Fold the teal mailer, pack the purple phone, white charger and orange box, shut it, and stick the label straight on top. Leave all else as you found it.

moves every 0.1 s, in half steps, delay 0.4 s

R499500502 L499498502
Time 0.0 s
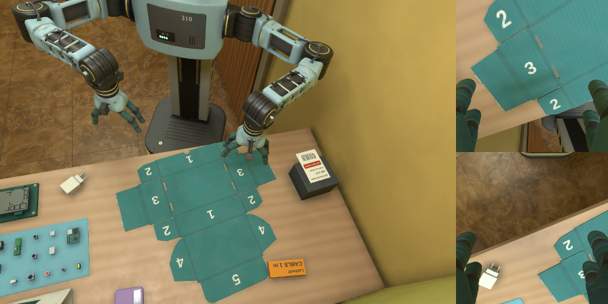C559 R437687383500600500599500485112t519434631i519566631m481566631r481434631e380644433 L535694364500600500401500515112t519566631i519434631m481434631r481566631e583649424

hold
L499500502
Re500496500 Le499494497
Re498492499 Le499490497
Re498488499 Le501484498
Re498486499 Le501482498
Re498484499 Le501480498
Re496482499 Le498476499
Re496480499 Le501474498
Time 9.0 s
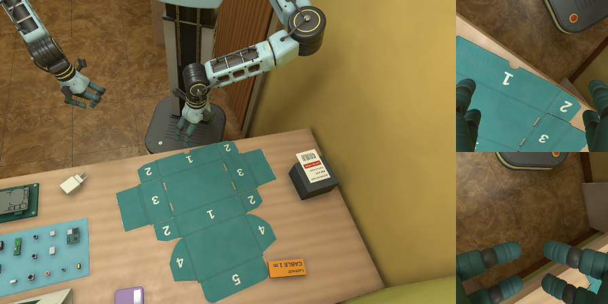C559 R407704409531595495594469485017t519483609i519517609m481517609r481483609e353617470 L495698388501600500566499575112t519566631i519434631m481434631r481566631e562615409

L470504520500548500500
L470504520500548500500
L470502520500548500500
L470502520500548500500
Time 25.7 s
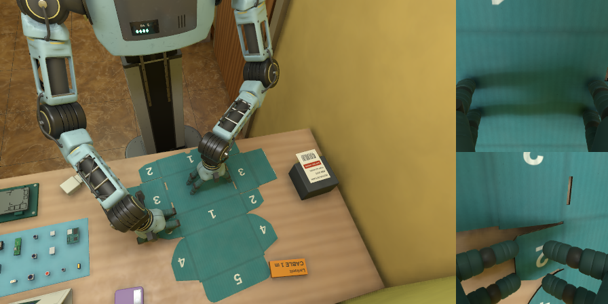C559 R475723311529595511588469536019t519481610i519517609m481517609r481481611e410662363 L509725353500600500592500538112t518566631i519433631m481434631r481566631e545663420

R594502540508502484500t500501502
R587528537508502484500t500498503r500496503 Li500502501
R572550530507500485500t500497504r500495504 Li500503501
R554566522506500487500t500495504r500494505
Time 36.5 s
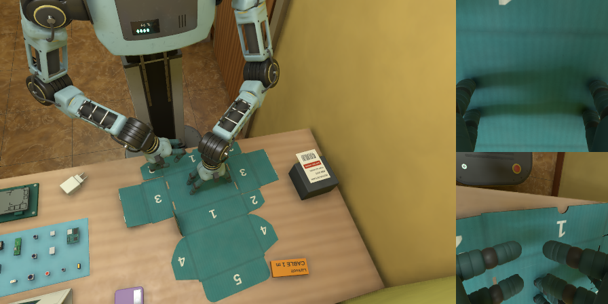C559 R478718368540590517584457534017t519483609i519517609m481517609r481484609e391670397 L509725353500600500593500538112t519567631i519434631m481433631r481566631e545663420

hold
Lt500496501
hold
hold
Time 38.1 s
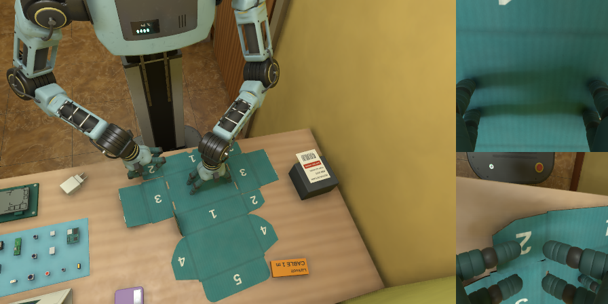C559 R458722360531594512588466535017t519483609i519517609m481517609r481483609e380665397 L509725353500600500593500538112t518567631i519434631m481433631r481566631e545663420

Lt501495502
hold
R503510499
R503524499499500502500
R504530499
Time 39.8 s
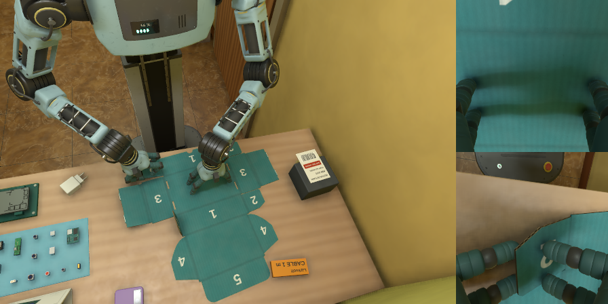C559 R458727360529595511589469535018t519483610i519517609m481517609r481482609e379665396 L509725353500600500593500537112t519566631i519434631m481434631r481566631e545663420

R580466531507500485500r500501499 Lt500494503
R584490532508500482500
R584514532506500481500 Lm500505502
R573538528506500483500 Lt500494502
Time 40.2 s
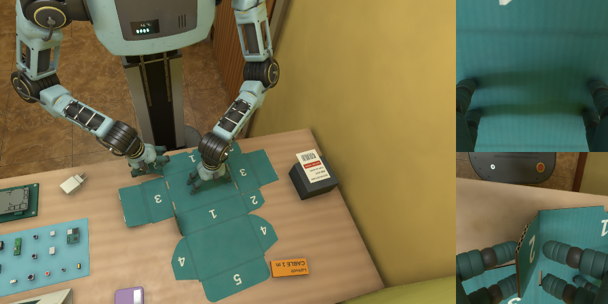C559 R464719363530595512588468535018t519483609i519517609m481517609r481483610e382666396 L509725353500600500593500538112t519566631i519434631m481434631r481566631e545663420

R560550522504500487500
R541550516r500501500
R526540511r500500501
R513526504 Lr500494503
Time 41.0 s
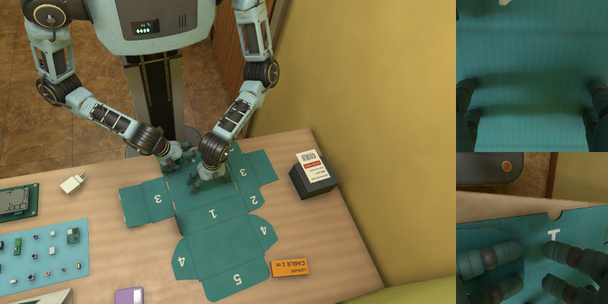C559 R486725371543589517583454532017t519483609i519517609m481517609r481484609e395671398 L509725353500600500593500538112t518566631i519434631m481434631r481566631e545663420

Rt500498502 Lm500505503
R500502500t500492502i500506500m500506500r500491502 L501516504t500492501i500508501m500509502r500491501
R498486499t500480508i500516507m500516507r500478508 L504504506t500487500i500513500m500513500r500487500
R493470496499500504500t500464519i500527521m500527521r500460522 L508492507r500488500
R487458494498500506500t500449518i500536520m500536520r500446517e496498501 L511480506t500487500i500513500m500512500r500487500
R479458493497500508500t500452512i500535514m500535514r500449510 L511472504t500487499i500512500m500512500r500488500
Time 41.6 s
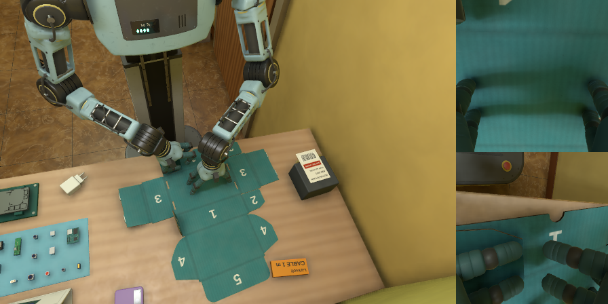C559 R486726371543589517583454533016t519484608i519517609m481517609r481484608e396671398 L509725353500600500593500538112t519565631i519434631m481434631r481566631e545663420

R473466491498500506500t500464503r500459500 L515468501499500502500t500487493i500512497m500512499r500488498
R472468489498500506500i500513500m500513500r500478495 L517472499t500486487i500513491m500512494r500488492
R474456489498500506500t500495498r500501501 L525478496499500504500t500484483i500516485m500513487r500486486
R478456489497500508500t500504501r500508503 L530486497498500506500t500488487i500515484m500516483r500484484
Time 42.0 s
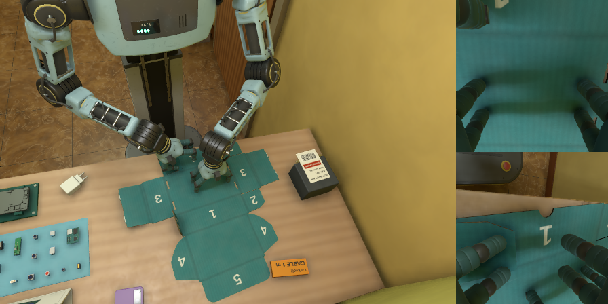C559 R486720370542590516583455533063t519462626i519542627m481542627r481464627e396671398 L510724354500600500593500538091t519553631i519446631m481445631r481555631e546663421

R491468484494500511500t500507502r500509503 L535492495497500508500t500491491i500512487m500513485r500487486
R501480477494500513500r500506502 L539496492495500509500t500492495i500509491m500510489r500491490
R514490471492500516500t500503501 L539498490495500509500t500491497i500508494m500508493r500492493
R520494466494500519500 L539498492495500509500t500492499i500509497m500508496r500492497
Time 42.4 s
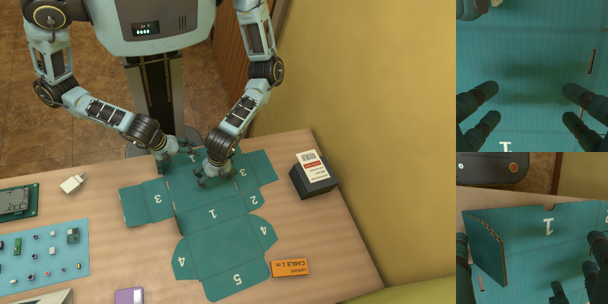C559 R481713368537592515585460533112t519426629i519565631m481565631r481425628e394671397 L513719353499600500593501538056t519534619i519462624m481460626r481539625e549662422

R522496465494500519500t500501500 L539498492497500508500t500497500i500506499m500507499
R522498467492500518500 L539498492497500508500t500493496i500507495m500508495r500492495
R522498467492500518500 L537498491497500508500t500499500i500503500m500504500r500496500
R522498467491500520500 L537498491495500509500t500496498i500506497m500505497r500494497
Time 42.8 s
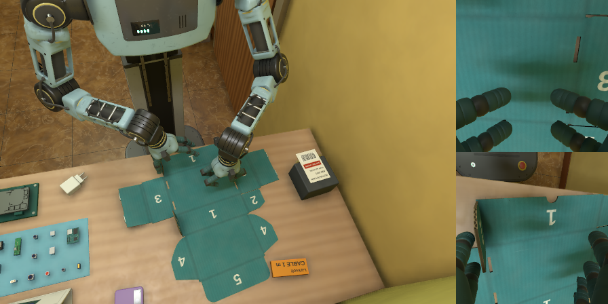C559 R481709365531594512588467534112t519433631i519566631m481566631r481433631e397671393 L519718352494600498592507538030t519522609i519475610m481474611r481525610e552661424

R522498467491500520500 L539498492495500509500t500494496i500511494m500510494r500490494
R523498468491500520500 L539498492495502509500t500502501i500500501m500500501r500501501
R522498465492500518500 L537496491497502509500t500504503r500503503
R522500467492500518500 L537496491497500508500
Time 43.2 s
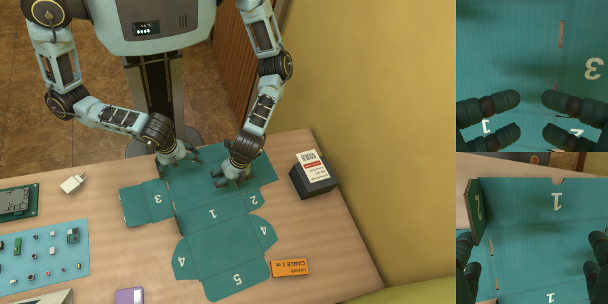C559 R484709359520598508591479535112t519434631i519566631m481566631r481434631e406671386 L526718350489599496592512537016t519515607i519483607m481482607r481517607e556660425

R520504471493500515500 L537496489497500508500i500497502
R518510477494500513500 L537498491496500507500m500499501
R515520486 L539498492495500509500i500499501
R511528491 L537496491495500509500
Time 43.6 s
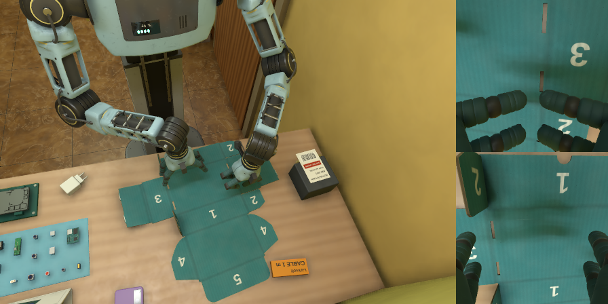C559 R487709353509599504593490536112t519434631i519566631m481566631r481434631e415670380 L532717349484599494592517537010t519514607i519488606m481487606r481513606e558658427

R509534497 L537496491495500509500
R509536499 L537496491496500507500
R509538499 L535500491497500508500
R509538499 L535502491497500508500
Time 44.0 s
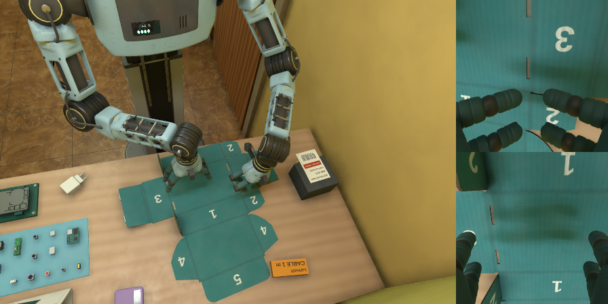C559 R491710348500600500593500536112t519434631i519566631m481566631r481434631e421668376 L539717347479597492590523536017t519517609i519484609m481483609r481516609e560657427

R509536499 L528510492
R509536499 L523518495
R506532500 L518526496
R502530501 L516530497498500499500
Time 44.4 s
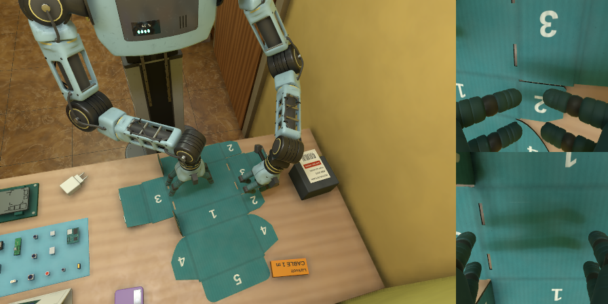C559 R493717347499600500593501536112t519434631i519566631m481566631r481434631e423668376 L545717345474596490589528535017t519517609i519483609m481483609r481516609e562656427

R500528500 L514534496
R497528501 L513532498
L509522499
Ri500499501m500499501
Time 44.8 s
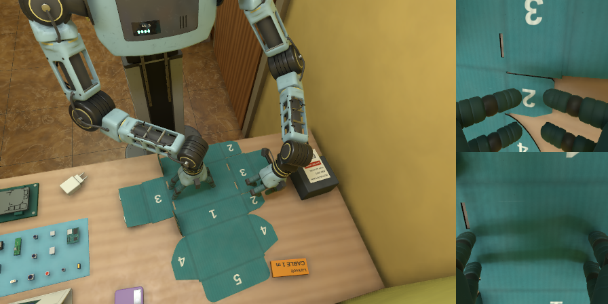C559 R495723347499600500593501536112t519434631i519566631m481566631r481434631e424668377 L550719343471595489588531535017t519517609i519483609m481483609r481516609e562655425

R496522501 L501506496
Rr500502501
Rt500502501
hold
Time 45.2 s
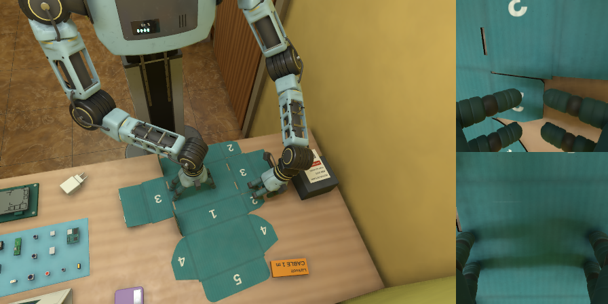C559 R495725347500600499593500536112t519433630i519567630m481567631r481433631e425667377 L552724343471595488588531535017t519517609i519483609m481483609r481516609e560655423

Rr500503501
hold
Rt500503502 L499500497
Rr500503502 L499500496
Rr500504502
hold
Ri500498501
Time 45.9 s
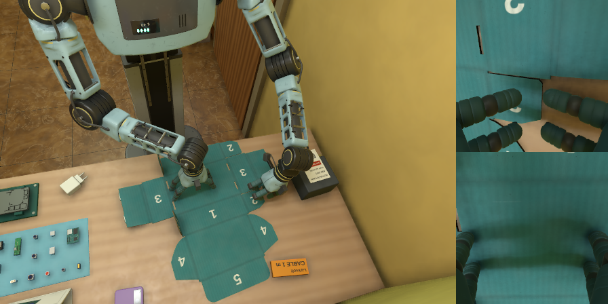C559 R495725347500600500593500536112t519433630i519567631m481566631r481433630e425667377 L552725343471595488589531535017t519517609i519483609m481483609r481516609e560655423

Rt500503501
hold
Rt500504501m500498501r500504501 L500510500
L500526500502500501500
L498532499
Rr500505502 L494522498
L487510494
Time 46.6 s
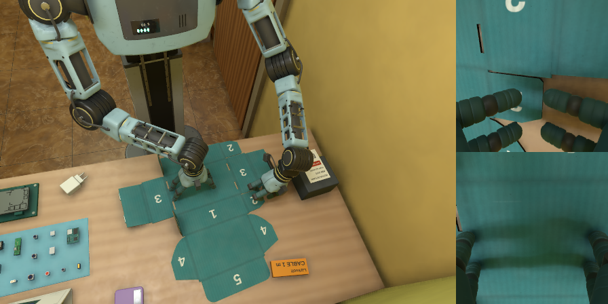C559 R495725347500600500593500536112t519433631i519567631m481567631r481433631e425667377 L552725342471595488589531535017t519517609i519483609m481483609r481516609e560655422

Rt499504501i500497501 L480504491
L480504491
L485502493r500501501
Rt500504502m500497501
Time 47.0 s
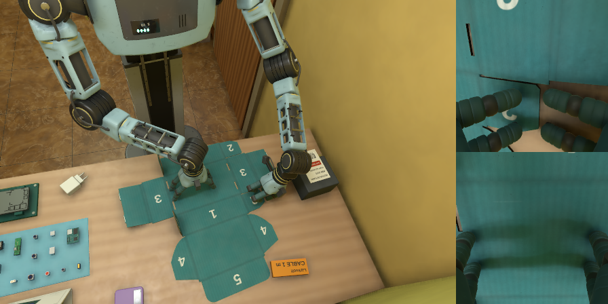C559 R495725347500600500593500536112t519434631i519567631m481567631r481433631e425667377 L552729342471595489588531535017t519517609i519483609m481483609r481516609e558656421

hold
hold
Lt500498500
Rt500505502r500506502 Lr500498500
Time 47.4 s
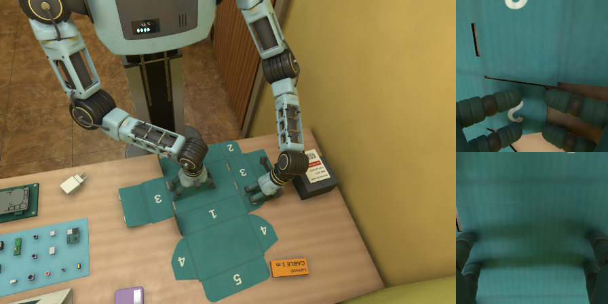C559 R495725347500600499593500536112t518433630i519566631m481567631r481433631e425667377 L550729342472595489589530535018t519518609i519483609m481483609r481518609e558656420

L491502495
Ri500497502r500507503 L493496496
L491490495t500497500r500497500
Rt500506503 L491482497
L487472494r500496500
Rt500506502 L480464491t499495498
L470456488r500495499
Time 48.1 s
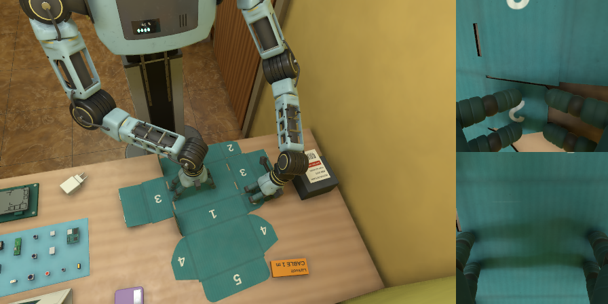C559 R495725347500600500593500536112t519433631i519566631m481566631r481433631e425667377 L550729342472595489589530535019t519518609i519483609m481483609r481518609e558656420

Rr500507503 L459450484499500502500r500495498
L442450478498500506500t500494497
Rt499506502i500497501r500508503 L425456473496500511500r500495498
L408472465494500517500r500496499
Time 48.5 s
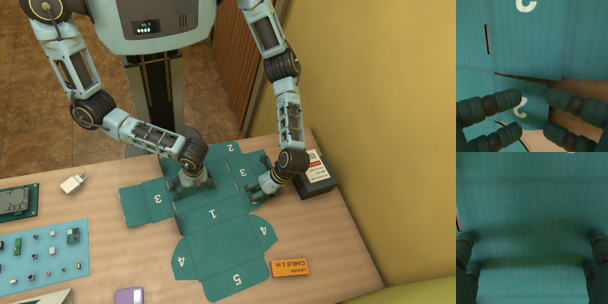C559 R495725347500600500593500536112t519433631i519566631m481566631r481433631e425667377 L550725341472595489589530535019t519519611i519483609m481483609r481519611e559656421

Rr500509503 L403494463494500519500
Rm500499501 L408522465494500519500t500501503r500502503
Ri500496501 L420544469494500517500t500504504r500504504
Rr500508502 L439562475496500513500t500506504r500506504
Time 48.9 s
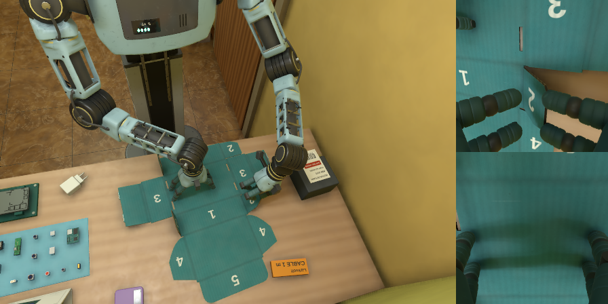C559 R495725347500600500593500536112t519434631i519566631m481565631r481433631e425667377 L543715338470595488588532535015t518514607i519483609m481483609r481514607e559655421

Ri500495501 L456564481496500511500t501505503
Rm500497501 L472552489t501504502r500503500
L485532495
Ri500495502 L502482501501500496500
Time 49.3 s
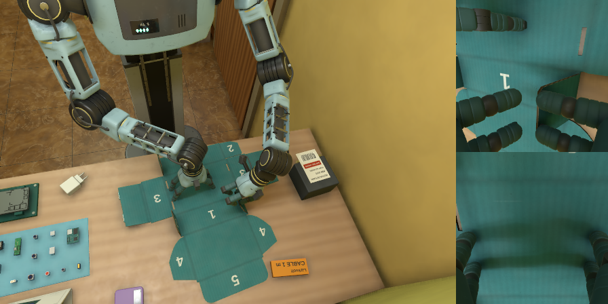C559 R495725347500600499593500536112t519434631i519567631m481567631r481434631e425667377 L527716333461591485584542533013t518512608i519483609m481483609r481512608e553657416

L520436509503500491500
L537412521504500487500
Rr500508503 L549416537505500485500t500500499
Ri500495503 L553442562508500484500
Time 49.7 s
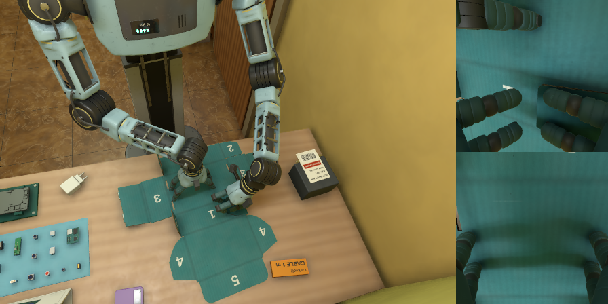C559 R495725347500600499593500536112t519434631i519567630m481567631r481434631e425668377 L521725330456588484582547532018t519517610i519483609m481483609r481516609e547659413

L552470585508500484500t500499499
Rm500497501 L541496604507500485500
Ri500494502 L527510614
Rt499505503i500494502 L513518620504502495500
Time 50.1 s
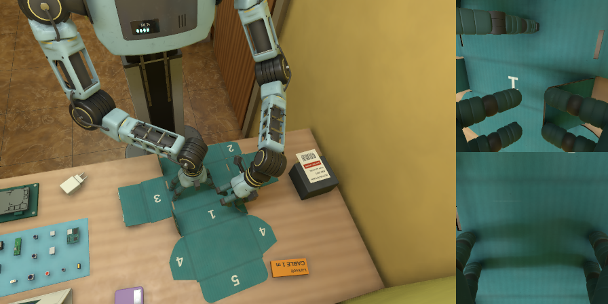C559 R495725347500600499593500536112t519434631i519567630m481566631r481434631e425667377 L526713333462591485585541533018t519518610i519483609m481483609r481517609e553657417

L505522624
L501526625
L499526624
R497524501r500508503 L497528623504500501500
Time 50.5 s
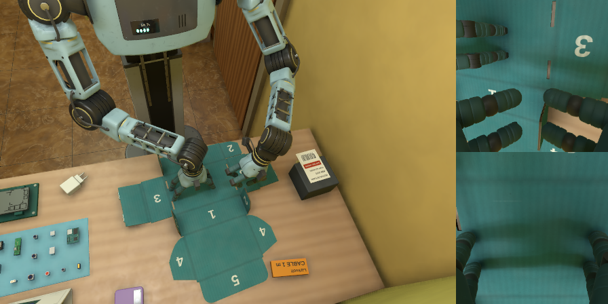C559 R495725347500600500593500536112t519434631i519567631m481566631r481434631e425667377 L533710349471595487588532535017t519517609i519483609m481483609r481517609e561658431

L497530617
Rt500506502 L497548596
L500564570
Rt500507501m500499501 L502570539
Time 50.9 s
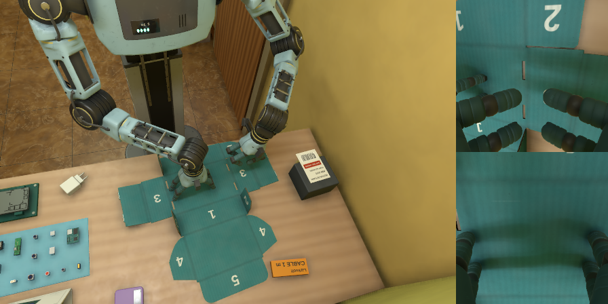C559 R495725347500600500593500536112t518433632i519566631m481565631r481434631e425667377 L534713367472595488589531534017t519517609i519483609m481483609r481517609e567655450

L501560517
L497538501
Rr500507503 L493520496
L486506491
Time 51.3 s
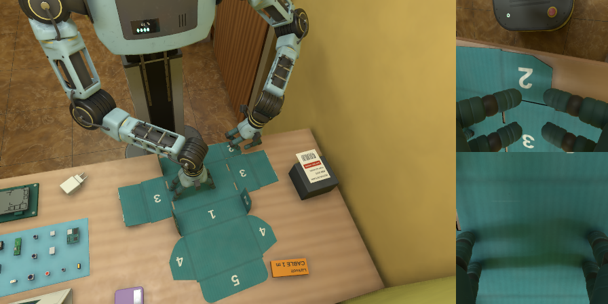C559 R495725347500600500593500536112t519433631i519566631m481565631r481434631e425667377 L533721388471595489589531535017t519517609i519483609m481483609r481517609e570649464

L480502489
Rt499505502 L482502490
hold
Lt499499500
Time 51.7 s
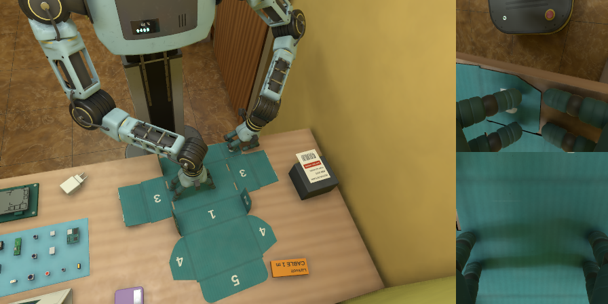C559 R495725347500600499593500536112t519435631i519566631m481566631r481434631e425667377 L533729390471595489589531535017t519517609i519483609m481483609r481517609e568651465

Lt499498500
Lr500498500
Rt500505503i500496502m500501500
L494502494t500497500r500497500
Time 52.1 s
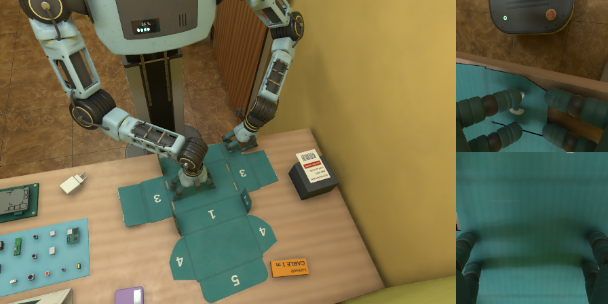C559 R495725347501600499593500536112t518434631i519565631m481565632r481434631e425667377 L531729389471595489589530535019t519518609i519483609m481483609r481518609e567652464

L494498492499502502500
Rr500508502 L494492492
L493486489t500496500r500497500
L491478489t500496499r500496499
Rt500505501i500497501m500500499 L487470489t500495498
L478462489r500495498
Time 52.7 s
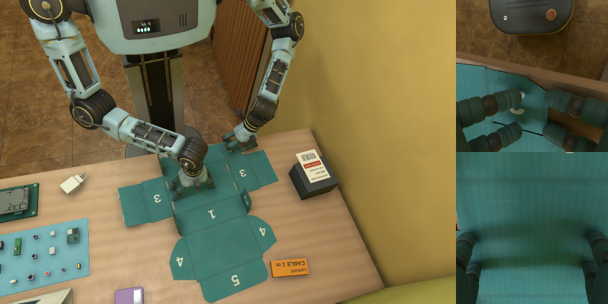C559 R495725347500600499593500536112t518434632i519565632m481566632r481434631e425667377 L531729389471595490589530535019t518518609i519483609m481483609r481518609e567652464

L469454485t500495497
Rr500506502 L454450478499500504500r500499499
L445448475497500508500t500501500r500501500e485520487
Rt501504502m500499501 L432456471496500511500r500502500
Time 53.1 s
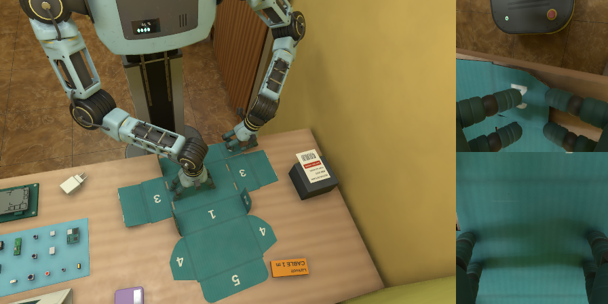C559 R495725347500600500593500536112t518434632i519565632m481566631r481435631e425667376 L531725388471595490589531534019t518518611i519483609m481483609r481519610e568652464

Rr500505502 L418472468495500515500t500503501
L414496467494500517500
Rr500505502 L416524468494500517500
Rr500505502 L430546470495500515500
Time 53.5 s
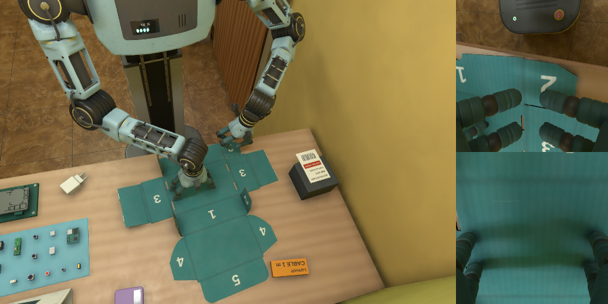C559 R495725347500600500593500537112t518435631i519566631m481567630r481435631e425667376 L524717385470595489588533533014t518514608i519483609m481483609r481515609e567653462

Rt500504501m500498501r500504502 L446560478494500513500
L463558485
L478546491
L489530496499500502500
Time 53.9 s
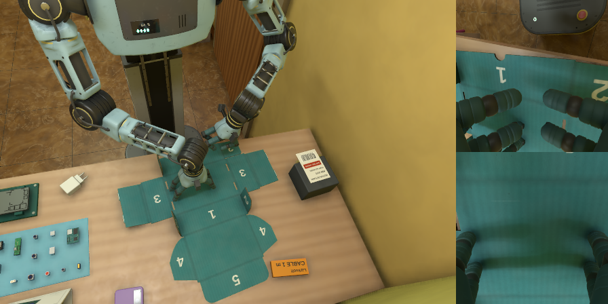C559 R495725347500600500593500537112t519434631i519566631m481567631r481435631e425668376 L510715380461591486585541533017t518517609i519483609m481483609r481516609e561659458

Rr500504502 L497516497
hold
Ri500498501
hold
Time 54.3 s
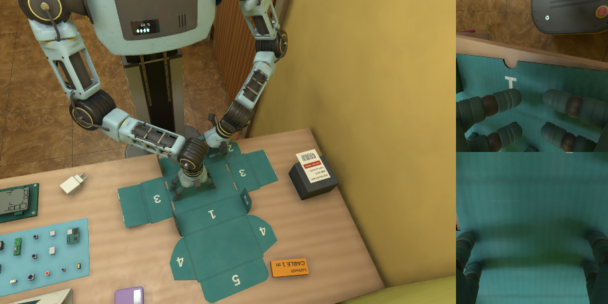C559 R495725347500600499593500537112t519434631i519566631m481566631r481435631e425668376 L502724377456588484583547531017t518517609i519483609m481483609r481516609e555664455

hold
hold
Rr500504501
L503502499
hold
Rr500503501
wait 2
Ri500499501m500498501 L528484509502500494500
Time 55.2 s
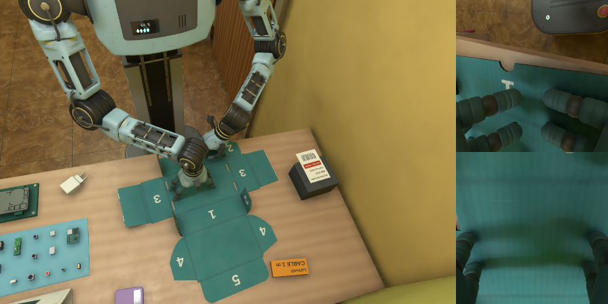C559 R495725347500600499593500537112t519434631i519566631m481566631r481435631e425668376 L502726377456588484583547531017t518517609i519483609m481483609r481516609e555664455

L558468522504500489500
Rt500503502 L587464531505498485500
L596474534505500485500
Rr500502501 L602488536507500485500
L599500537507500485500
L592518535506500487500e531462527
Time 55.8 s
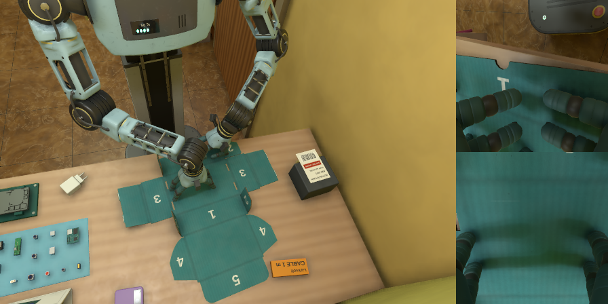C559 R495725347500600499593500537112t519434631i519566631m481566631r481435631e425668376 L506724379458590484584545532017t518517609i519483609m481483609r481516609e557662457

L581532529506500489500
L555530518
Rt501504502i500500499
L508508501501500498500
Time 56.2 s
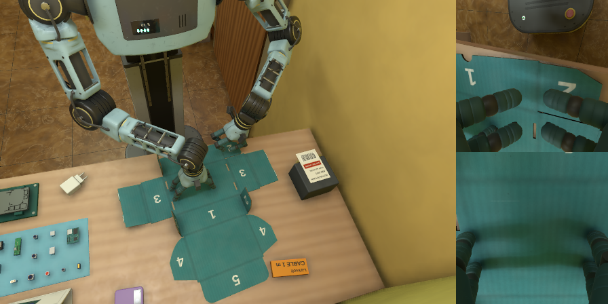C559 R495725347500600500593500537112t518433631i519565632m481566631r481434631e425668376 L523721385466593487587536533017t518517609i519483609m481483609r481516609e567654462

Rt501505501
hold
Rt500505501
Ri500500501
